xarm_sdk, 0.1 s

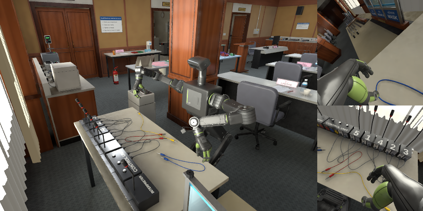R 383 -340 1079, -34 36 -87, 93 0 -37, 44, tips 15 17 124, 24 76 125, 7 77 125, -10 41 66, -21 39 60. L 386 378 889, -1 0 -100, -13 -99 0, 44, tips 15 -17 125, 24 -77 125, 6 -76 125, -10 -40 66, -22 -39 60. Base. Camera 1118 976 1642, -52 -75 -40, -82 57 0
right.set_servo_cartesian([382.9, -340.4, 1078.5, -157.0, -19.5, 81.7])
right.set_gripper_position(393)
right.move_thumb(15.0, 17.2, 124.2)
right.move_index(23.5, 76.4, 125.5)
right.move_middle(6.5, 76.7, 125.2)
right.move_ring(-9.5, 40.6, 65.9)
right.move_little(-21.3, 39.3, 59.5)
left.set_servo_cartesian([385.8, 378.3, 889.4, 179.8, 0.3, -7.7])
left.set_gripper_position(390)
left.move_thumb(15.3, -17.2, 124.8)
left.move_index(23.8, -76.6, 124.9)
left.move_middle(6.0, -76.0, 125.2)
left.move_ring(-9.8, -40.1, 66.3)
left.move_little(-21.7, -38.7, 60.0)
base.move(0.0, 0.0, 0.0)

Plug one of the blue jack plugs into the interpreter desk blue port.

right.set_servo_cartesian([382.9, -340.6, 1078.4, -157.1, -19.6, 81.7])
right.set_gripper_position(396)
right.move_thumb(15.0, 16.6, 123.9)
right.move_middle(6.1, 77.2, 125.1)
right.move_ring(-9.5, 40.6, 66.1)
right.move_little(-21.1, 39.3, 59.5)
left.set_servo_cartesian([384.3, 351.4, 890.6, 179.8, -0.3, -20.6])
left.set_gripper_position(386)
left.move_thumb(15.4, -17.3, 124.8)
left.move_index(23.7, -76.7, 124.9)
left.move_middle(5.9, -75.9, 125.1)
left.move_little(-21.5, -38.6, 60.0)
